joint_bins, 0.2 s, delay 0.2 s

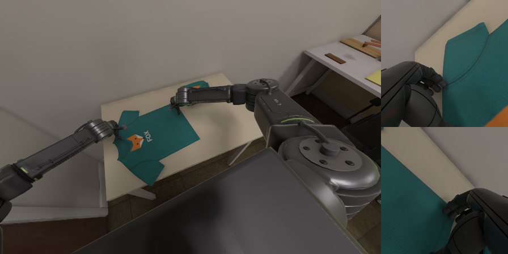R joints 65 40 -90 87 35 -51 64, 598 -175 22, 1 0 -100, 100 5 1, 66, tips 13 0 105, 18 79 105, 3 78 105, -10 79 102, -24 81 89. L joints 65 38 -93 92 31 -59 77, 580 154 23, 1 0 -100, -100 -6 -1, 66, tips 13 0 104, 18 -78 105, 3 -79 106, -10 -80 102, -24 -80 90. Torso joints 693. Base. Camera 117 -31 599, 48 -24 -84, -44 -90 0

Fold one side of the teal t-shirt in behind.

127 127 128 127 127 129 128 208 128 128 128 128 128 128 128 128 128 128 128 128 128 128 128 127 127 128 126 127 129 129 207 128 128 128 128 128 128 128 128 128 128 128 128 128 128 128 128 128 128 128
